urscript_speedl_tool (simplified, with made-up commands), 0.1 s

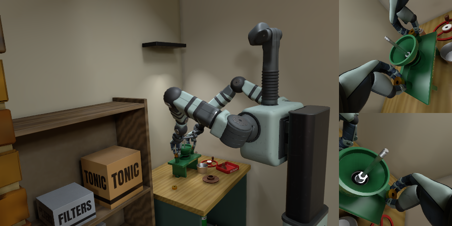R 115 499 1483, 0 100 0, -65 0 76, 20, tips 11 21 104, 20 54 105, 4 54 105, -8 36 47. L 21 499 1355, -2 100 0, 34 0 -94, 19, tips 14 -22 104, 20 -51 105, 5 -55 105, -8 -36 47. Base. Camera 639, -1 18 98, 100 5 0

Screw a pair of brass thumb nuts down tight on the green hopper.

right: speedl(in_tool([0.023, 0.032, 0.002, 0.05, -0.04, 0.01]), a=5)
right: rq_move(231)
right: set_thumb([-0.011, -0.072, 0.011])
right: set_index([0.000, 0.039, 0.010])
right: set_middle([0.000, 0.040, 0.010])
right: set_ring([0.000, 0.000, 0.000])
left: speedl(in_tool([0.005, 0.001, -0.002, 0.00, 0.00, 0.00]), a=5)
left: rq_move(237)
left: set_thumb([0.010, 0.070, 0.010])
left: set_index([0.009, -0.032, 0.011])
left: set_middle([0.000, -0.041, 0.010])
left: set_ring([0.000, 0.000, 0.000])
set_base([0.000, 0.000, 0.00])
